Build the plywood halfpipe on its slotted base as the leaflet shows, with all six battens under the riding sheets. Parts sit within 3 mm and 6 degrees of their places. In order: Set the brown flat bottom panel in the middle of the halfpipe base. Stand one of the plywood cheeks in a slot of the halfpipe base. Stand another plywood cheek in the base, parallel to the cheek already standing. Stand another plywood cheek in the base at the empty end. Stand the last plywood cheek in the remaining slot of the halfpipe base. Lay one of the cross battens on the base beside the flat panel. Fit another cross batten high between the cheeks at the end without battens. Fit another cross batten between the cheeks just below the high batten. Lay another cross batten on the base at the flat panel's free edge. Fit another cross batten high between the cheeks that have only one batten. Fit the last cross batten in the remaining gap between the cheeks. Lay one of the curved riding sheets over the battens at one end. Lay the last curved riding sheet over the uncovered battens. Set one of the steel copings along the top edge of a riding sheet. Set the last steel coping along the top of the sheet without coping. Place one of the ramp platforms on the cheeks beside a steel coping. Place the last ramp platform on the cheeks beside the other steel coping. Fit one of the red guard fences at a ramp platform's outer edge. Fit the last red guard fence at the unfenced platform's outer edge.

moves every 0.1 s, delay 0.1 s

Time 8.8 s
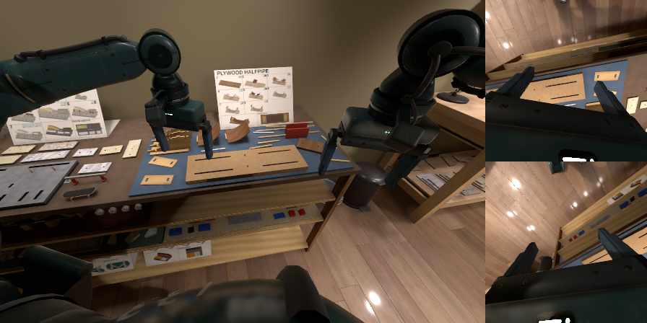C541 R553562311499600500403499525110e614518268 L464569339500600501403500524110e396527309 E515541

hold
B503500502
B513500506
B526499512
B539499518
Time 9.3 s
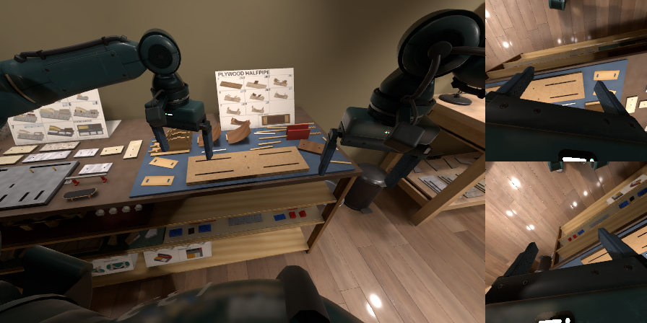C541 R553562311499600501403499525110e614519267 L464569339500600501403500524110e396527309 E515541

B549499523
B557500527
B563500530
B566500531
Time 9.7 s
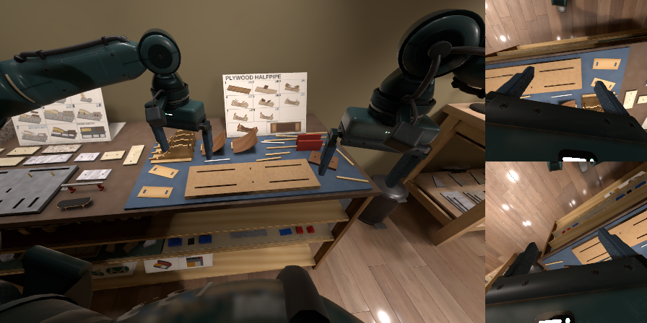C541 R553562311499600500403499525110e613518264 L464569339500600501403500524110e396527307 E515541

B566499531
B563499530
B558500528
B551500524
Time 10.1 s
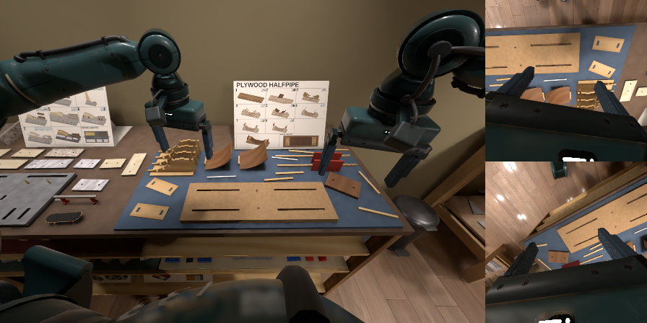C541 R553562311499600500403499525110e613518268 L464569339500600501403500524110e396527308 E515541

B541500520
B529499514
B516500508
hold
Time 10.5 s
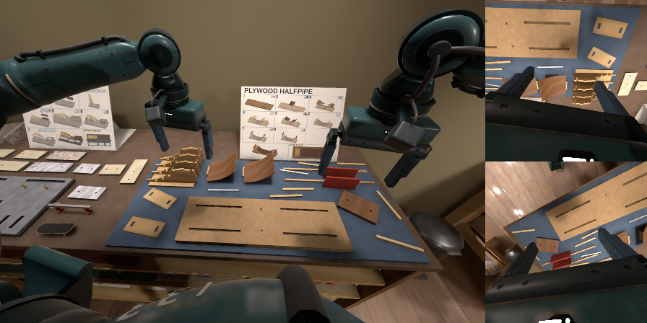C541 R553562311499600500403499525110e613518267 L464569339500600500403500524110e396527308 E515542

hold
hold
hold
hold
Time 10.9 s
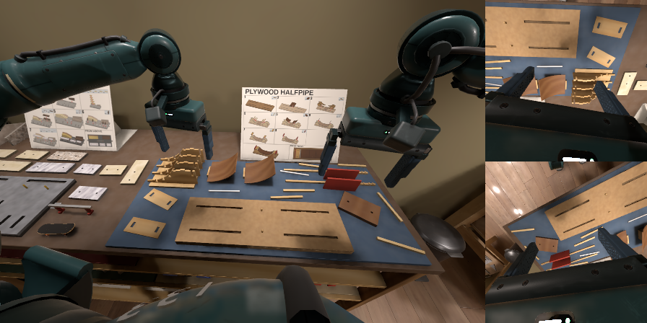C541 R553562311499600500403499525110e614518269 L464569339500600501403500524110e396527309 E515541

hold
hold
R503504502500504500492 L492504498
R508510504500510500500 L481508496
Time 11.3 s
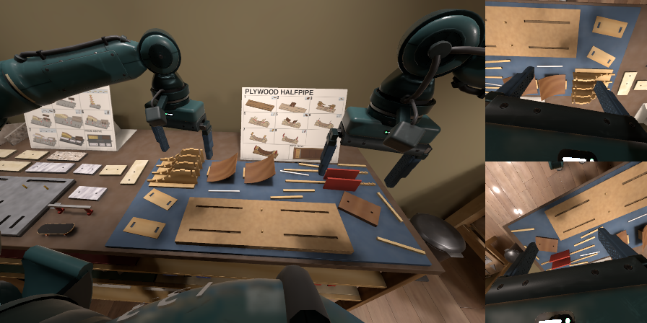C541 R553562311499600500403499525110e614518268 L464569339500600501403500524110e396527309 E515541

R514518507500518500500 L465515492
R518524510500525500500 L453520489
R521528512500529499500 L446524486
R523529513500531499500 L443524486
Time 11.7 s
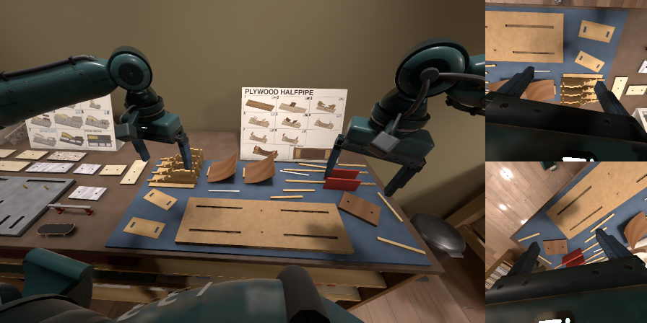C541 R559571315499600500415499552102e616522267 L448576336500600501403500524110e386532299 E515541

R523530513500531500500 L442525486
R523530513501531500500e506511495 L443525487
R524530513501531499500e504510497 L444524487
R524530513500531499500e503509498 L448522488
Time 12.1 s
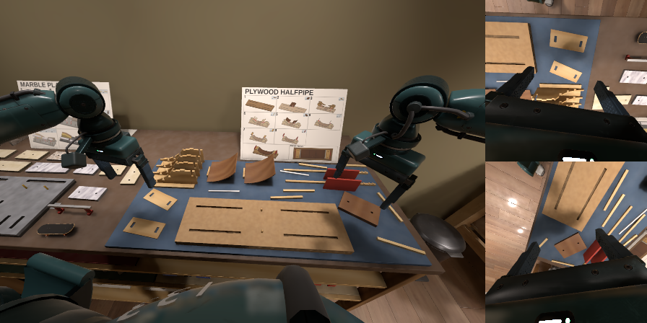C541 R568583320500600500446500584102e619527265 L423587330500600501403500524110e372539278 E515541

R523530513500531500500 L460517491500500500500
R523530513501531500500 L474511494
R523530513501531500500 L487505497
R523530513500531500500 L496502499
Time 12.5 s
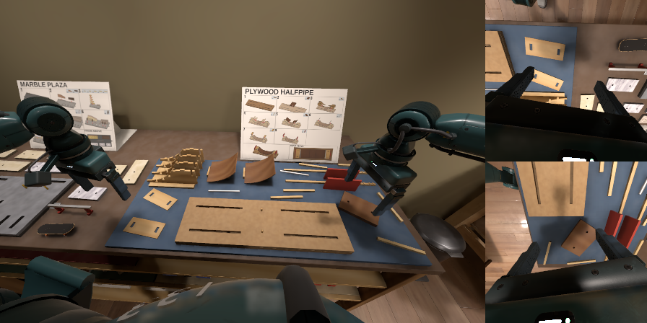C541 R579597327500600500495500600102e620533264 L408593326500600500403500525110e368541261 E515541

R523530514500531499500
R523530513500531499500
R522528512501530500500
R521526511501528500500
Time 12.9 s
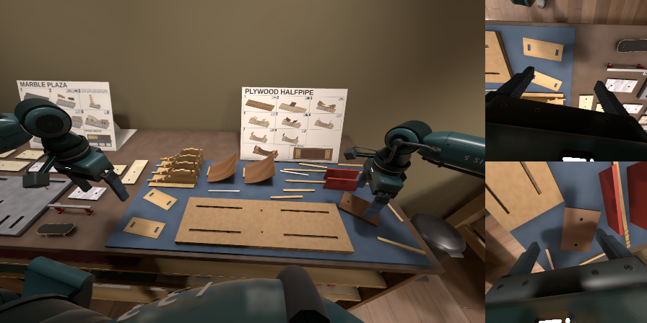C541 R588608332500600500534500594102e619538265 L408594326500600500403500524110e368541261 E515541

R516520509500521499500
R510513506500514499500
R504506503501507500500
R502502501
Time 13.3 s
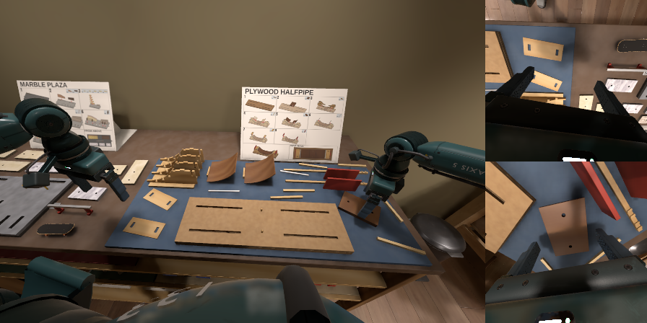C541 R594616335500600500559500580102e618542267 L408593326500600500403500524110e368541261 E515541

hold
hold
R499504501
R498508502500500501500e497502505
R498512502e497502504
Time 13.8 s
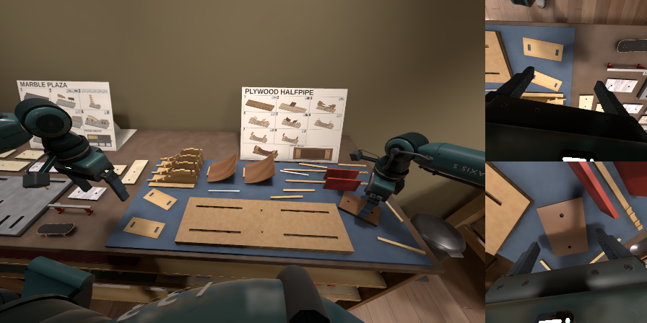C541 R594616335500600500559500580102e618542267 L408593326500600500403500524110e368541262 E515541

R500511501
R501511500
R500511500
R499510500
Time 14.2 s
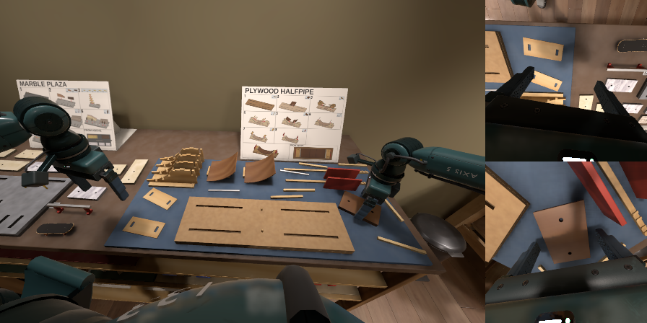C541 R594621336499600500560500580102e617544268 L408593326500600500403500524110e368541262 E515541

R500507500
hold
hold
R500500500500500500470
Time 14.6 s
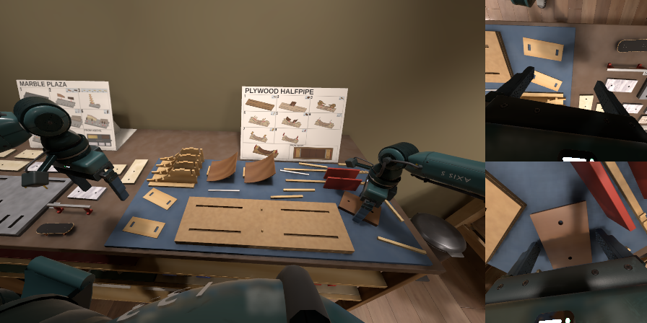C541 R594623336499600500560500580102e617545269 L408593326500600500403500524110e368541262 E515541

hold
hold
hold
hold
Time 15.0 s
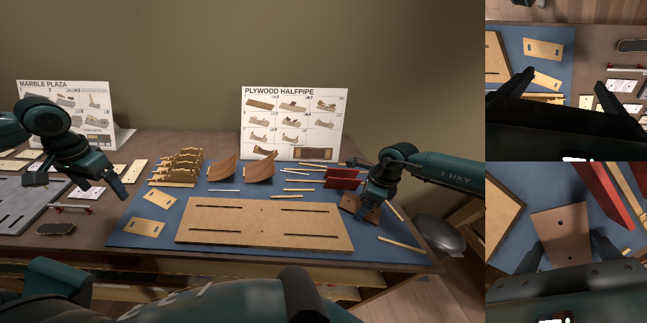C541 R594623336499600500560500580080e617545269 L408593326500600500403500524110e368541262 E515541

hold
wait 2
R500495500500500500504
R499489500
R496481500500501500500
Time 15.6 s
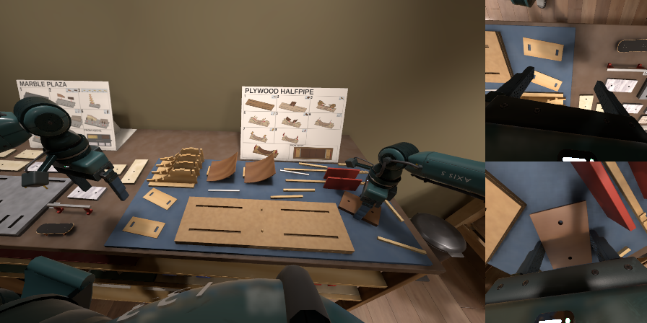C541 R594623336499600500559500580079e617544269 L408593326500600500403500524110e368541262 E515541

R490476499500504500500
R476479496500509500500
R461486494500514500500
R447493492500518500500
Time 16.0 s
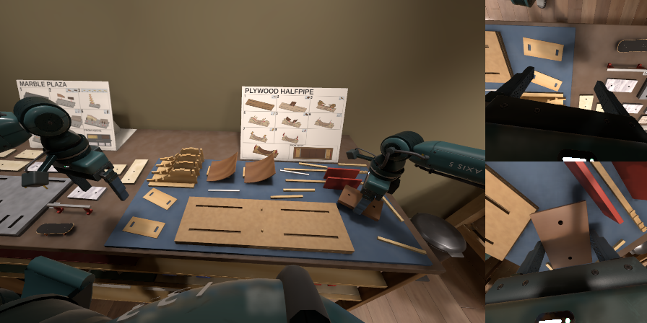C541 R589615335499600501565500576079e617541268 L408593326500600500403500524110e368541262 E515541

R440495491500520500500
R437497490500522500500
R437498490500523500500e477497524
R437499489500523500500e473496525
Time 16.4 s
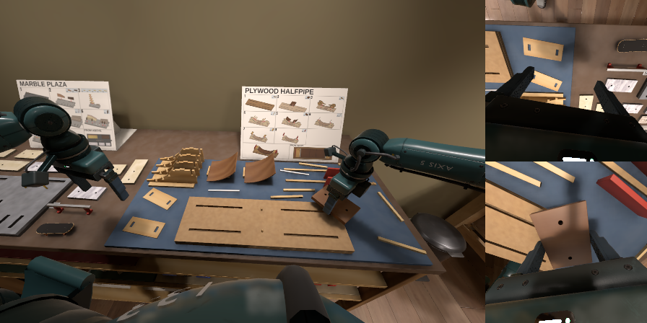C541 R565612331500600500583500556079e612539275 L408593326500600500403500524110e368541262 E515541

R437499489500522500500e469499526
R437499490500522500500e465501526
R437499490500522500500e462502525
R439501490500522500500e459502523
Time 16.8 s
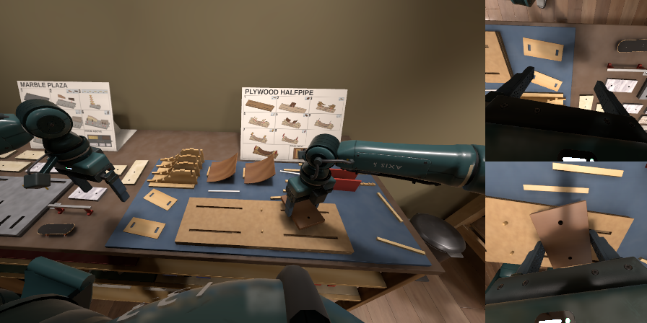C541 R539613327500600500596500526079e599540286 L408594326500600500403500524110e368541262 E515541

R445504491500520500500
R458504494500515501500
R473503496500510501500
R487502498
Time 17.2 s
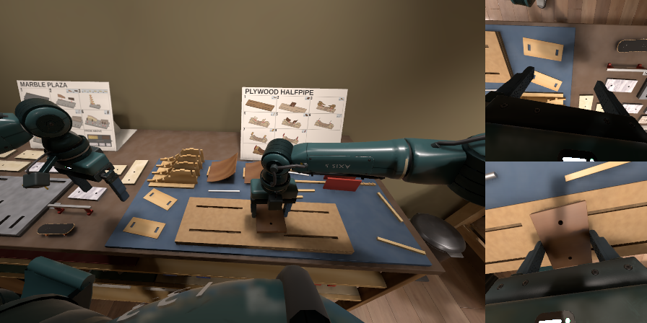C541 R515614323500600500600500498079e581541295 L408594326500600500403500524110e368541262 E515541

hold
hold
hold
R500503498501501500500
R500505497501501501500
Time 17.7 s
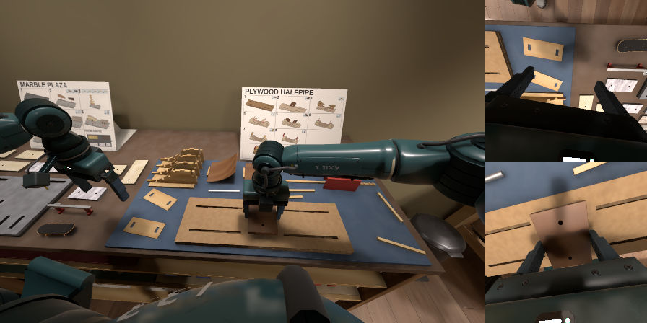C541 R513614322500600499600500495079e580542295 L408594326500600500403500524110e368541262 E515541

R500505497
R500504499
R500503500
R500503501
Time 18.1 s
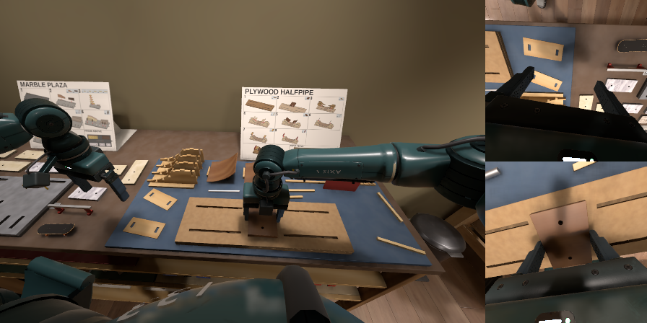C541 R513616321499600500600501494079e581543295 L408594326500600500403500524110e368541262 E515541

R500503500
R500505500
R500506500
R500505500
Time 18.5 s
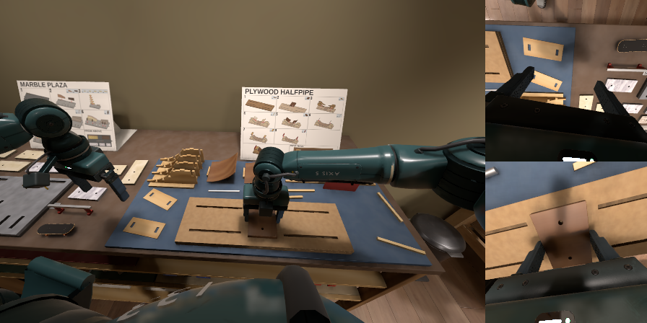C541 R513618322499600500600501494079e580544295 L408594326500600500403500524110e368541262 E515541

hold
R500501500
hold
hold
R500500500500500500517
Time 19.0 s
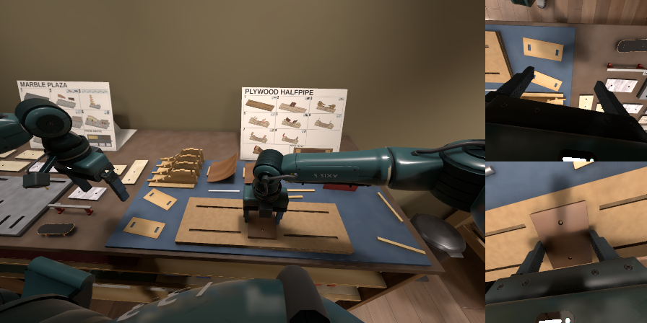C541 R513619322499600500600501494079e580545295 L408594326500600500403500524110e368541262 E515541

hold
hold
R500500500
hold
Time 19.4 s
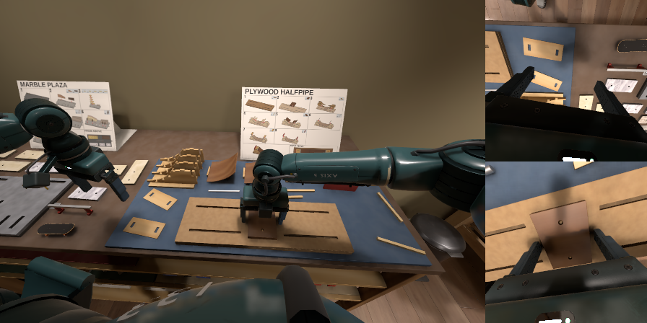C541 R513619322499600500600501494096e580545295 L408594326500600500403500524110e368541262 E515541

hold
R500496500 L503501504500504500460
R501490500 L508502509500509500460
R507483500 L515504515500516500460
R516480499 L520505520500522500460
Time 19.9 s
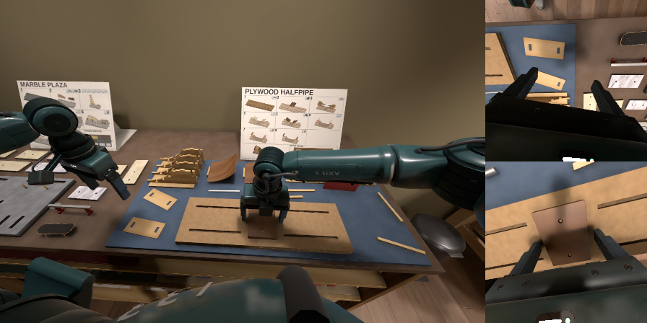C541 R513617322499600500600501494096e581544295 L410594328500600500406500533093e369541264 E515541

R531481498 L523506525500527500460
R544485496 L525506527500529500460
R554487496 L525506527500529500460
R558489495 L526506527500529500462
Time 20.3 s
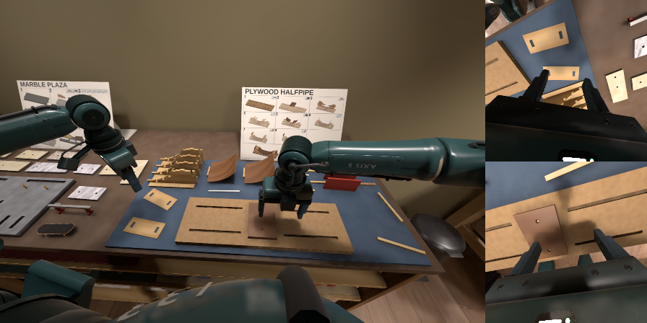C541 R528609320499600500600501494096e592539290 L420597339500600500425500567057e372540278 E515541

R560489495 L526507527501529500500
R560490495e540490464 L525507527501529499500e519495531
R560490495499500499500 L524506527500529499500e520493529
R560489495 L525506527501529500500
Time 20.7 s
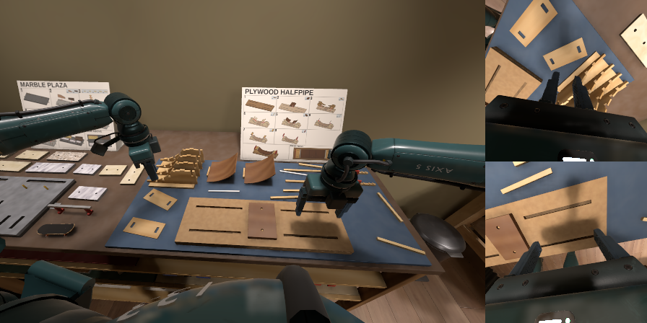C541 R553605318499600501600501494096e610536276 L430600350500600500459500591024e380540292 E515541

R560489495 L524507525501528500500
R560489496 L522505523501526500500
R560490496 L516504518500520500500
R560489496500499499500 L511503512500513500500
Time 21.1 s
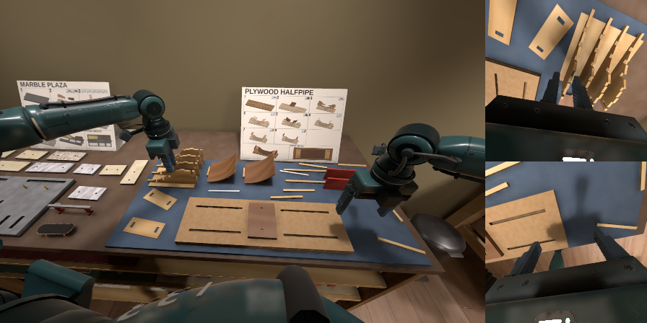C541 R578600317499600500600501494096e623534260 L440602360500600500497500600024e389539304 E515541

R560489496 L505501506
R559489496e510497473
R557490496499500499500e507495478
R552490496e505497483
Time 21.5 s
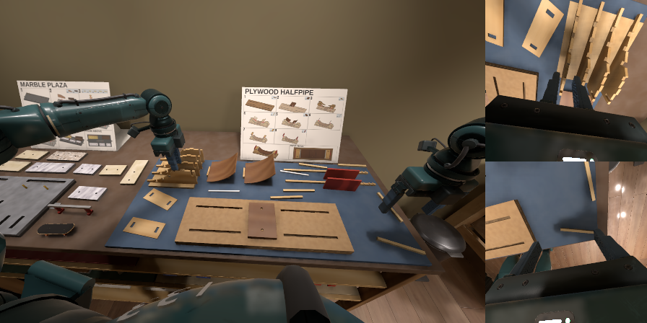C541 R606595315500600500600500495096e630533244 L442602363500600500505500600024e392539307 E515541

R539493497e504502487
R525495498e502501493
R512498499
L500501500500501500500
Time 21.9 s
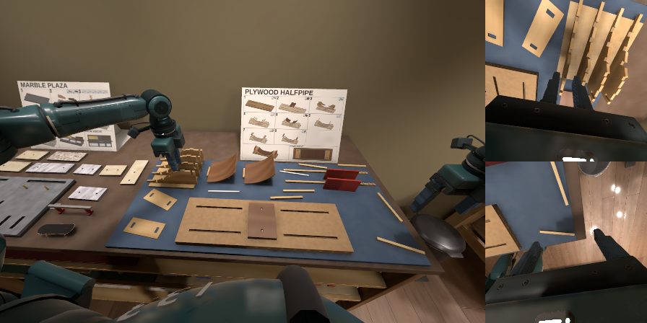C541 R618593314500600500600500495096e631533240 L442602363500600500505500600024e392539307 E515541

hold
hold
L499505500
L499510499501499500500
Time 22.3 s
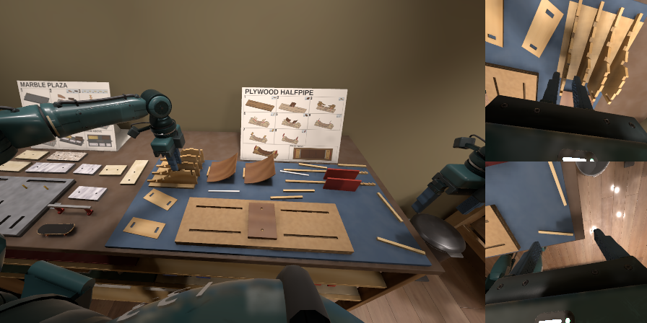C541 R618593314500600500600500495096e631533240 L442603363500600500506500600024e392539307 E515541

L499515499
L499518500
L500520500
L500520500
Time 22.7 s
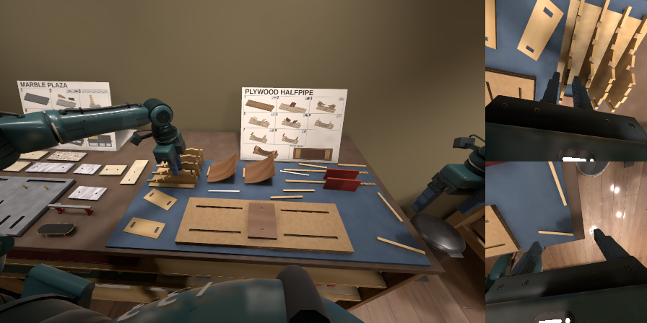C541 R618593314500600500600500495096e631533240 L442610362500600501505499600024e392542307 E515541

L500514500
L500507500
L500502500
L500501500
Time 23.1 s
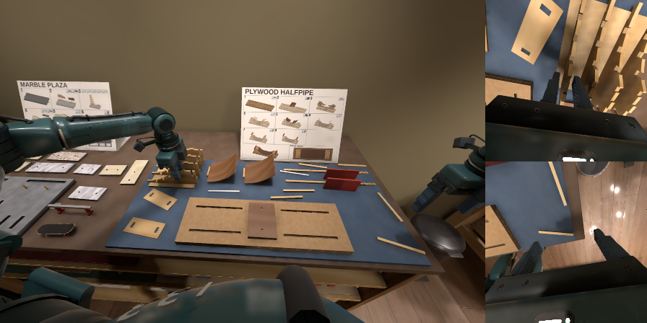C541 R618593314500600500600500495096e631533240 L442614363500600501505499600024e393543307 E515541

L500500500500500500476
L500500500
hold
hold
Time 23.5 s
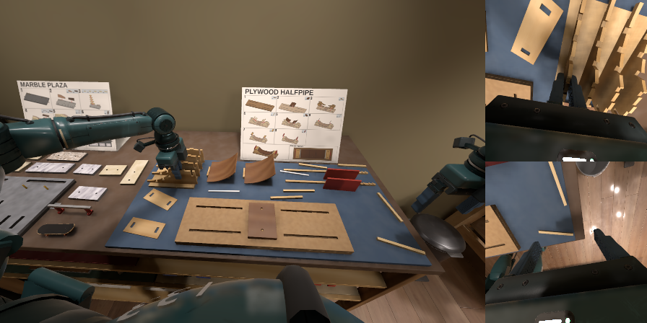C541 R618593314500600500600500495096e631533240 L442614363500600501505499600006e393543307 E515541

hold
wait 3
L500496500
L500490500
L502481499
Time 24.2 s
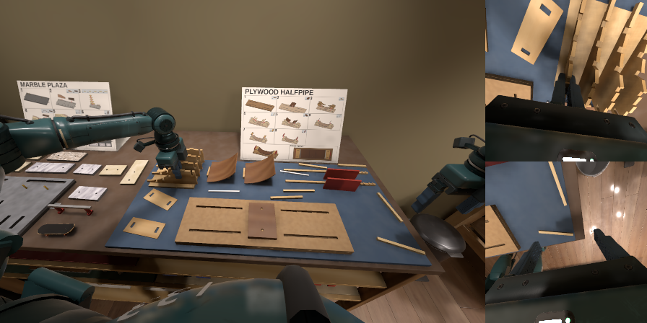C541 R618593314500600500600500495096e631533240 L442614362500600501505499600006e393543307 E515541

L505476497e499490500
L515478493e502490503
L527483488e507493506
L541490481e513497511
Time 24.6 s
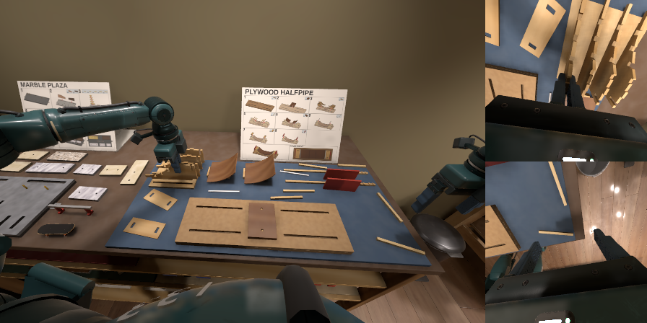C541 R618593314500600500600500495096e631533240 L444606361500600501505499600006e393540307 E515541

L550495476e519496515
L555498474499500499500
L555498474
L555498474
